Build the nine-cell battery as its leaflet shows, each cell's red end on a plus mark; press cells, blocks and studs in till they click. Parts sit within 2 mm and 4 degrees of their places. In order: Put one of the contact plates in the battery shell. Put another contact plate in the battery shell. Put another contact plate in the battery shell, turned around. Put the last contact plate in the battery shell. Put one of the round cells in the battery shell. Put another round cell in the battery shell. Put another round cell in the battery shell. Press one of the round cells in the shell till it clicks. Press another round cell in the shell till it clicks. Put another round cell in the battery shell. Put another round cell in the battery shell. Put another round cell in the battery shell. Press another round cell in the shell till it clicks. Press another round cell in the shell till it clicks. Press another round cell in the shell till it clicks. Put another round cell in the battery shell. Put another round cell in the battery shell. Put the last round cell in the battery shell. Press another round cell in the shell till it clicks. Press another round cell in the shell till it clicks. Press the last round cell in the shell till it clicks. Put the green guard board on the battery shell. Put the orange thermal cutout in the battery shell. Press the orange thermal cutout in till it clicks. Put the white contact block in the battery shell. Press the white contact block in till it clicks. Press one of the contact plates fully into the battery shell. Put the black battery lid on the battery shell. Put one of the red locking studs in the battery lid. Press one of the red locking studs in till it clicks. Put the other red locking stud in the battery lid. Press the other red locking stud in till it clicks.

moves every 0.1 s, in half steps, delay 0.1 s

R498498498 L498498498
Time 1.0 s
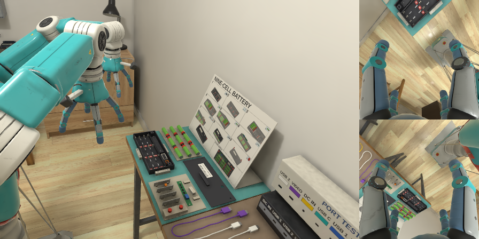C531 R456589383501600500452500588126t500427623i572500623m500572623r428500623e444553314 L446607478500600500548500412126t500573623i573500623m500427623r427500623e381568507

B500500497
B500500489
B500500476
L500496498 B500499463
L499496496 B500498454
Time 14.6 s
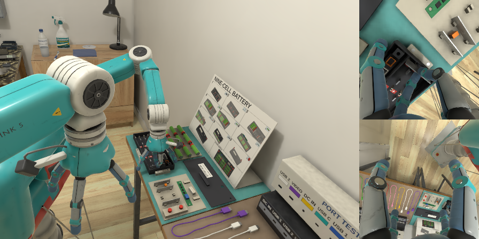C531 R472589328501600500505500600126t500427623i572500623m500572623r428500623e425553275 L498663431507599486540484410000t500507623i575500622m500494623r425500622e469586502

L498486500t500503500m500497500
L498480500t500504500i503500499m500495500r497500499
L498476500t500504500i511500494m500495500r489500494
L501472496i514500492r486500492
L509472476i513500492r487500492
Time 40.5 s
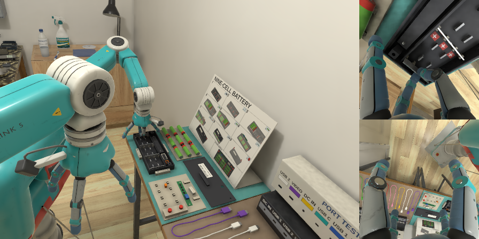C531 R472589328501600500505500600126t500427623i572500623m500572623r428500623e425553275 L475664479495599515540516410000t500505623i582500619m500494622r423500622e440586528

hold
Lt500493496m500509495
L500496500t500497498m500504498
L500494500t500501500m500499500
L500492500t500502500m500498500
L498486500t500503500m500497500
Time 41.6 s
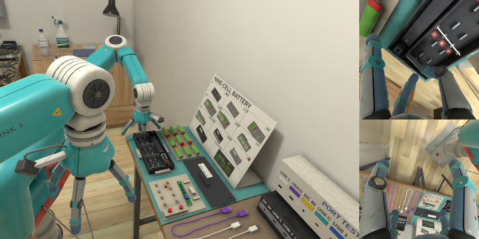C531 R472589328501600500505500600126t500427623i572500623m500572623r428500623e425553275 L476658480496599515542515410010t500512623i587500616m500489623r414500616e438585528

L541486518500448498500i507500494r493500494e510492492
L541494518501434496500i506500495r495500496
L536496517501428494500
L534498517498426492500
L532498517496426493500
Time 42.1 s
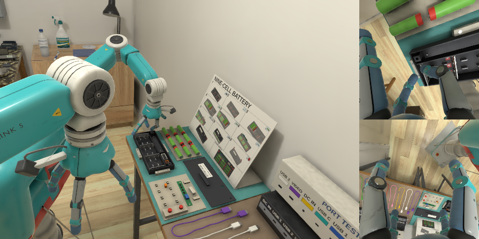C531 R472589328501600500505500600126t500427623i572500623m500572623r428500623e425553275 L486655484492599511583513446011t500512623i595500610m500488623r404500608e440584527

L532498515496428493500
L532498515498428490500
L534500517498428490500e503496497
L537504519495428489500
L539506518495432489500
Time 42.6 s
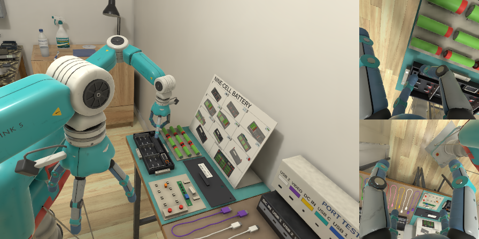C531 R472588328501600500505500600126t500427623i572500623m500572623r428500623e425553275 L496656489495600503599504511011t500512623i596500609m500488623r404500609e441584527

L534510517498452492500
L529508512499478496500
L516504509500492498500
hold
L498498500
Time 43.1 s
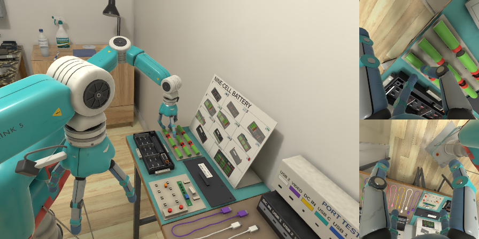C531 R472589328501600500505500600126t500427623i572500623m500572623r428500623e425553275 L504658492500600500591500541011t500512623i596500609m500488623r404500609e443586526

hold
hold
hold
L496512501t500506500m500494500
L495526503
L495528503
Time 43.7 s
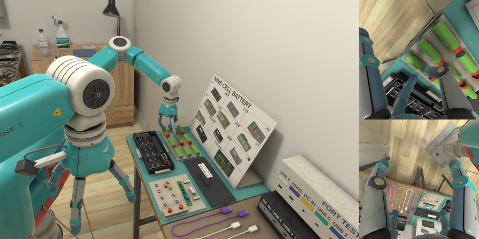C531 R472589328501600500505500600126t500427623i572500623m500572623r428500623e425553275 L503660492500600500591500540017t500515623i596500609m500486623r404500609e443586526

L498522500
L498514498
L498508500
hold
hold
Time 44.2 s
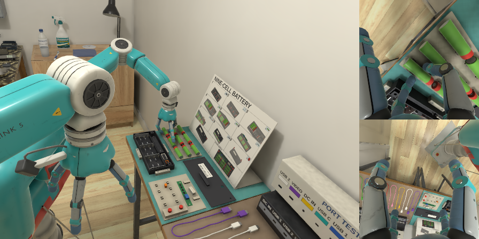C531 R472589328501600500505500600126t500427623i572500623m500572623r428500623e425553275 L503666493500600500591500540023t500518623i596500609m500482623r404500609e444588526

hold
Lt500495500m500504500
hold
Lt500495500m500504500
Lt500496500m500504500
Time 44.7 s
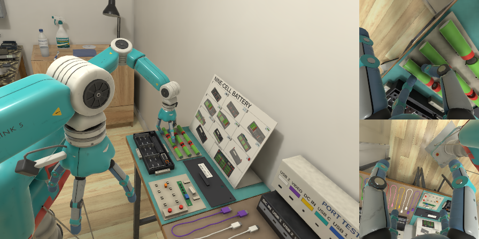C531 R472589328501600500505500600126t500427623i572500623m500572623r428500623e425553275 L503665493500600500591500540016t500514623i596500609m500485623r404500609e444588526

Lt500497498m500504498
Lt500494496i497500502m500509495r503500502
Lt500493496i494500505m500511494r506500505
Lt500492496
Li495500504r505500504
L500496500i495500504r505500504
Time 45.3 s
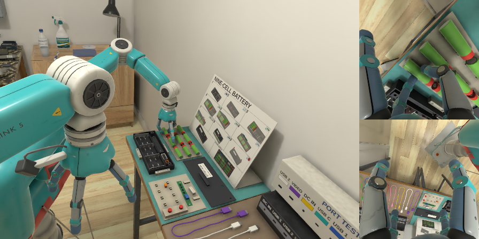C531 R472589328501600500505500600126t500427623i572500623m500572623r428500623e425553275 L503665493500600500591500540013t500513622i592500612m500486622r407500611e444588526

L500488500t500493497i494500504r505500504
L498480500
L493470495i496500503r506500504
L483460487i495500503r505500503
L467462472499500504500
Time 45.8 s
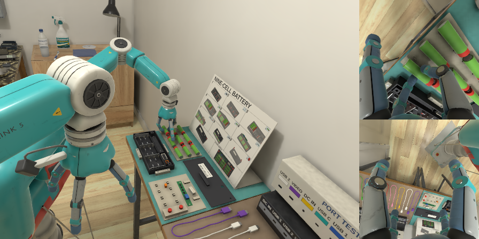C531 R472589328501600500505500600126t500427623i572500623m500572623r428500623e425553275 L502661492500600500592500540013t500513623i585500618m500486622r414500617e442586527

L445476457496500509500i499500500r505500503
L433490447495500513500i499500500r505500503
L428496444493500514500i498500501e494490499
L433498447495500513500i496500502
L440504452496500511500
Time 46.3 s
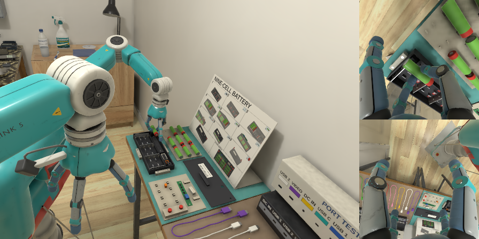C531 R472589328501600500505500600126t500427623i572500623m500572623r428500623e425552275 L486657479490599496591511540013t500513623i580500620m500486622r420500620e439584527

L453508461495500507500
L465510473
L478506484t500493496i498500501r501500500
hold
L498498498
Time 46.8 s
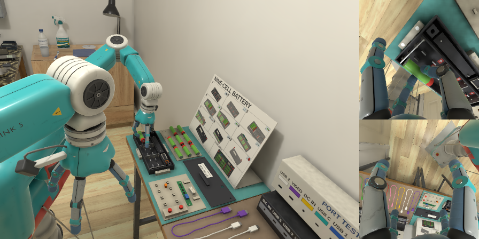C531 R472589328501600500505500600126t500427623i572500623m500572623r428500623e425552275 L477659471486599494590515540013t500513623i577500622m500486622r422500621e440584527

Lr502500501
hold
L500502500
L500510500
L500516500
L500514500
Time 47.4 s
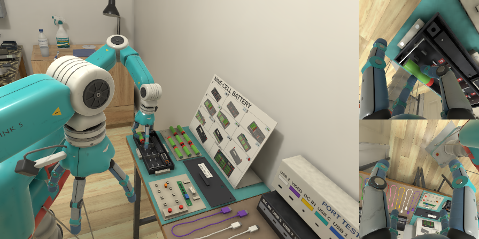C531 R472589328501600500505500600126t500427623i572500623m500572623r428500623e425552275 L477661471486599494590515540013t500513623i576500622m500486622r424500622e441585527

L500510500
L498506500
L497502503
L497498505
L497498507
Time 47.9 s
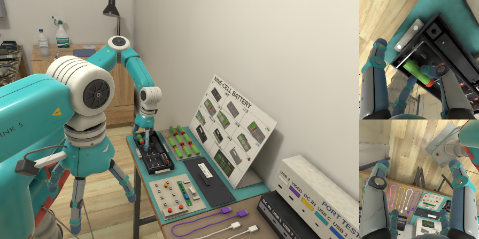C531 R472589328501600500505500600126t500427623i572500623m500572623r428500623e425552275 L477664471486599494590515540013t500512622i576500622m500486622r424500622e441586527

hold
hold
L498498500
hold
Lt500497499m500505498
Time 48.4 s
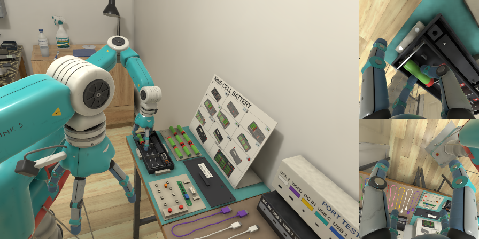C531 R472589328501600500505500600126t500427623i572500623m500572623r428500623e425552275 L477664472486599494590515540013t500512622i576500622m500486622r424500622e441586527

L500498498t500499500m500501500
Lt500501500m500499500
L500496498t500503500m500497500
L500490498t500502499
L500482498
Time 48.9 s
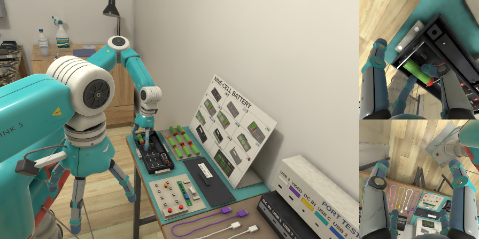C531 R472589328501600500505500600126t500427623i572500623m500572623r428500623e425552275 L477663471486599494590515540018t500516623i576500622m500484623r424500622e441585527

L510474506t500501500i503500499r497500499
L527466519502500498500t500502500i511500494m500499500r490500494
L549468534503500495500i514500491r488500493
L568482550504500491500i512500492r489500493
L583496560506500489500t500501501i509500493r490500492
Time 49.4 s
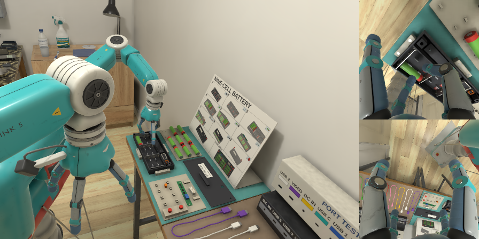C531 R472589328501600500505500600126t500427623i572500623m500572623r428500623e425552275 L487657478490599495591511540022t500517622i588500615m500483623r412500615e440585527

L586500563505500487500i507500494r492500494e518500490
L583498560505500487500i505500496
L578498555506500489500
L563502545505500493500r499500499
L544504533
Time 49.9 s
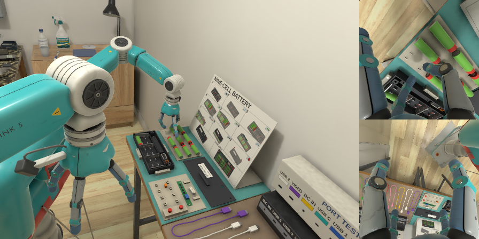C531 R472589328501600500505500600126t500427623i572500623m500572623r428500623e425553275 L509657494499600500592501540022t500518623i596500609m500483623r404500609e446586524

L525504519
L510500508
hold
hold
L498518500
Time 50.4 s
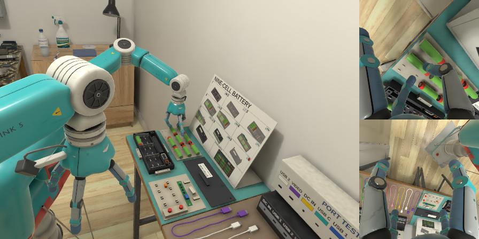C531 R472589328501600500505500600126t500427623i572500623m500572623r428500623e425553275 L512658496500600500592500540022t500518623i596500609m500483623r404500609e448586524

L498538500
L498536500
L498520500
L498508498500500498500
hold
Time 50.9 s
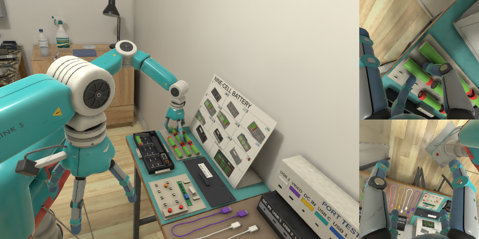C531 R472589328501600500505500600126t500427623i572500623m500572623r428500623e425553275 L512665496500600500592500540022t500518623i596500609m500483623r404500609e449589524

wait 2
Lt500494500m500504501
hold
Lt500494500m500505500
Lt500498498m500503498
Lt500495496i499500501m500508495r502500502
